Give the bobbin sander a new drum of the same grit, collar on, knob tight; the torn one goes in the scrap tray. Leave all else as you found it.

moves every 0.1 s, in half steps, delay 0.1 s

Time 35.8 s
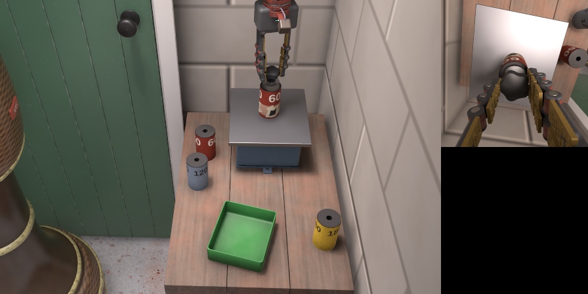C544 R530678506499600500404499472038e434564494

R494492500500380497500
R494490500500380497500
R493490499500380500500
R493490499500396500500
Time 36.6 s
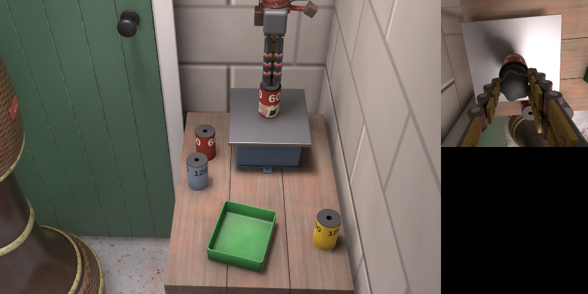C544 R530678506500600500492500400038e433563494

R494496498
hold
hold
hold
R494496498500500500514
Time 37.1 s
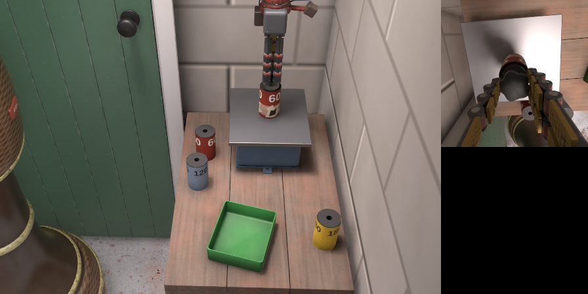C544 R530678506500600500492500400038e433563494

hold
hold
hold
hold
hold
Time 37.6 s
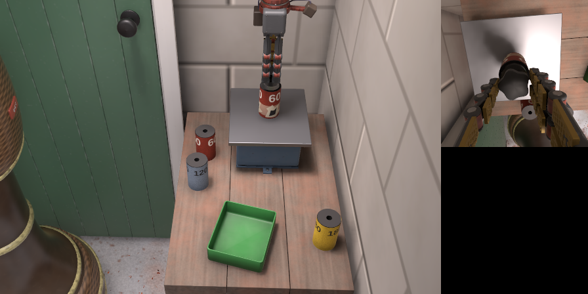C544 R529678506500600500492500400049e433563494

R498496499500510500500
R498494499500550500500
R496492499503592500500
R496494499503616500500
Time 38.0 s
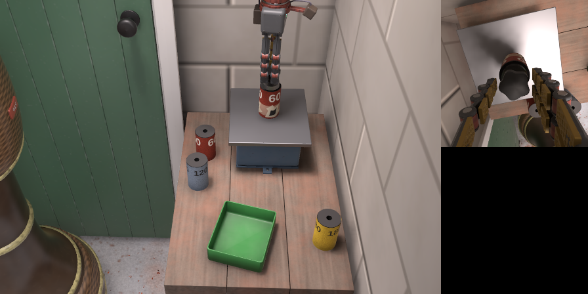C544 R530678506500600500471500404053e434564494

R495494496501620498500
R497496497500618500500
R497496497502618501500
R498498499502618501500
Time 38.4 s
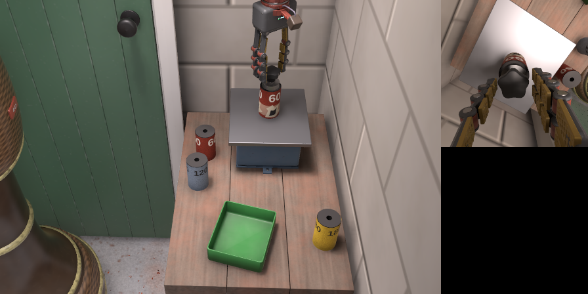C544 R529677506500600500409500458053e433563494

R497496497501618498500
R497496497501618498500
R494496498501620498500
R497496497502620501500
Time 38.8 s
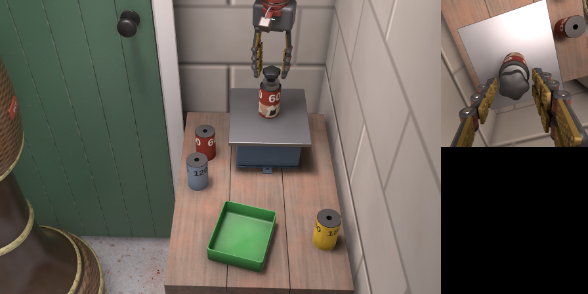C544 R529678506500600500408500539053e433563494

R497496497502618501500
R497498497502618501500
R497498497501618498500
R497496497501618498500
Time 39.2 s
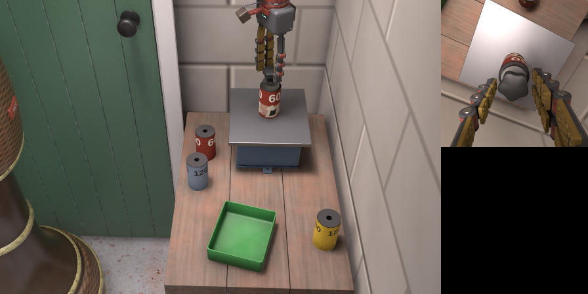C544 R529678506500600500467500595053e434563494

R497494497501618498500
R496496499502620501500
R496498499502620501500
R497498497503618500500
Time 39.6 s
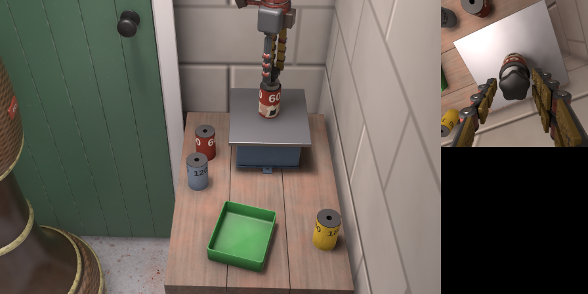C544 R529678506500600500549500587053e433563494

R497496497501618498500
R497494497501618498500
R497496497500618500500
R497496497502618501500
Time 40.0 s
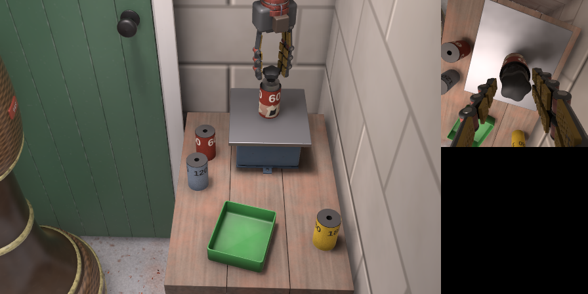C544 R529678506500600500597500523053e433563494

R497498497503608500500
R497496497501568498500
hold
R496496499500504500500
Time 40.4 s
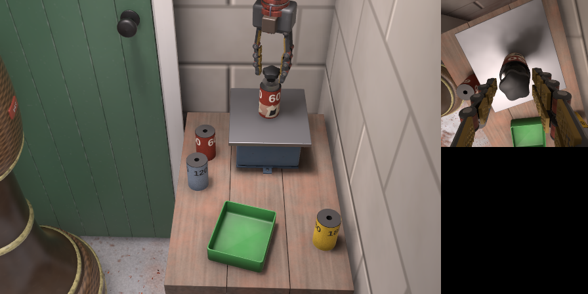C544 R529678506500600500593500462053e434563494

hold
R498496499
R498496499500500500475
R497496497
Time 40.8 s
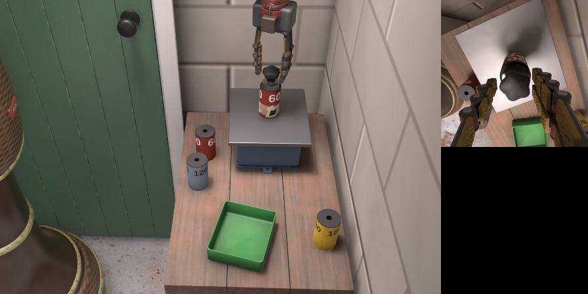C544 R530678506500600500593500462053e434564494

hold
hold
hold
hold
hold
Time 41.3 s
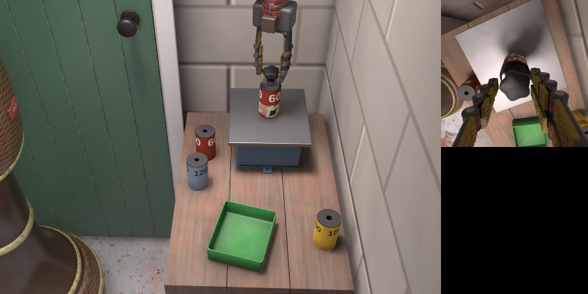C544 R529678506500600500592500462045e434564494

hold
hold
hold
R494496498500488500500
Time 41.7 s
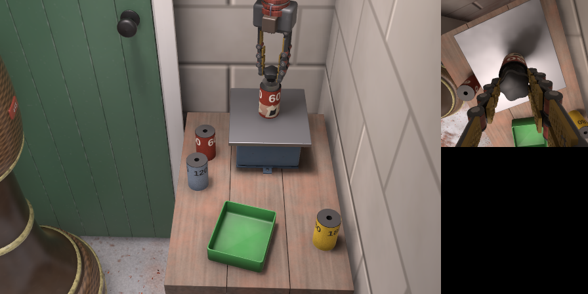C544 R530678506500600500592500462039e434564494

R494496498500448500500
R494496498500408500500
R493494499500386500500
R493494499500382500500
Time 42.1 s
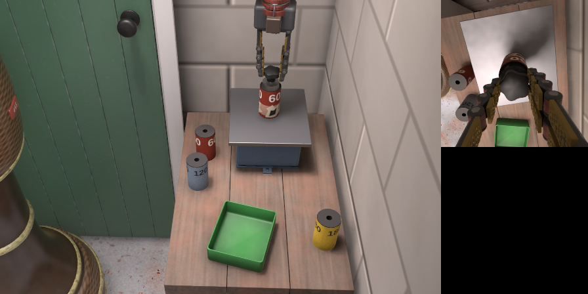C544 R530678506500600500600500493038e434563494

R493494499498380499500
R493494499498380499500
R494494498497380500500
R494494498497380500500
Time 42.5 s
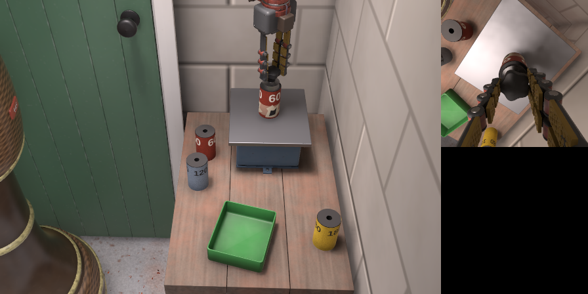C544 R530678506500600500572499569038e433563494

R494494498497380500500
R494494498497380500500
R494494498497380500500
R494492498497380500500
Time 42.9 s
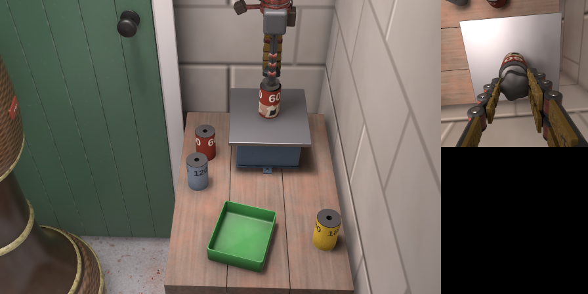C544 R530678506500600501497499600038e433563493

R493492499497382500500
R493492499497382497500
R493492499497380497500
R494492498497380497500
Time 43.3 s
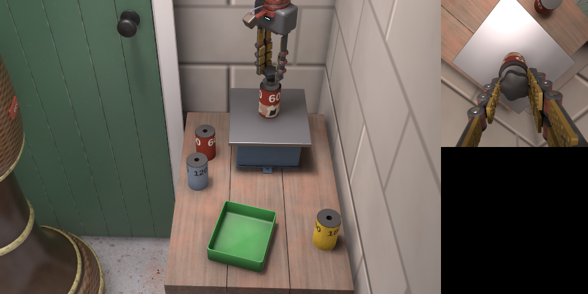C544 R530678506499600501425499566038e433563493

R494492498497380497500
R494492498497380497500
R493492499497380497500
R496492499498390499500
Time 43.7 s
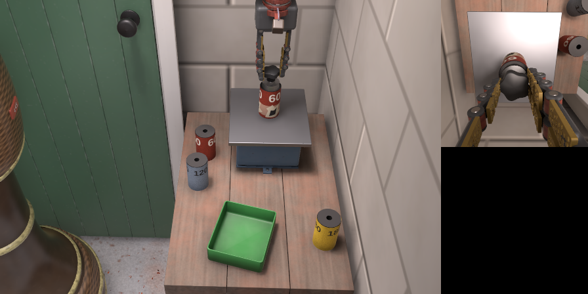C544 R530678506499600501401499488038e434563494

R496492499500432500500
R496494499502474501500
R496492499
R496494499500498500500
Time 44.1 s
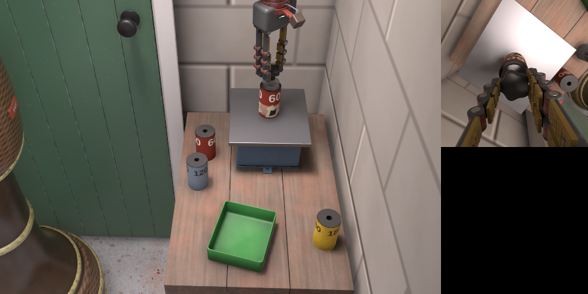C544 R529677506500600500419500441038e433562494

hold
R497496497500500500500
hold
hold
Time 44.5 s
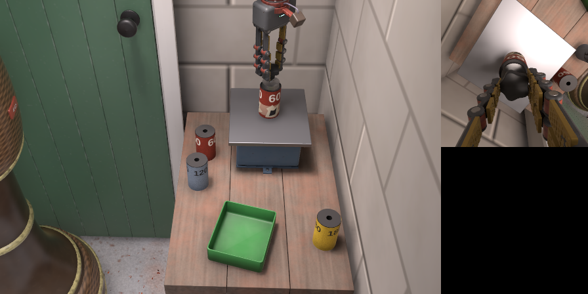C544 R529676506500600500420500441038e433562494

R495480493
R489466488
R474466472
R456486456
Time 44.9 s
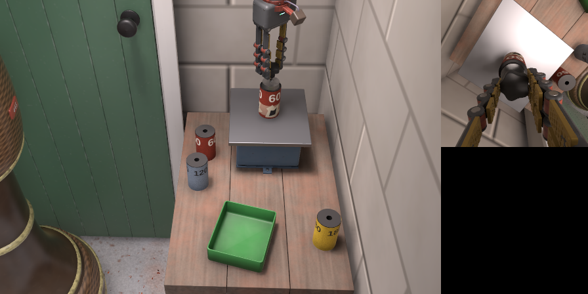C544 R529674505500600500419500441038e432560493

R447518443
R445544438
R450572445
R459586456
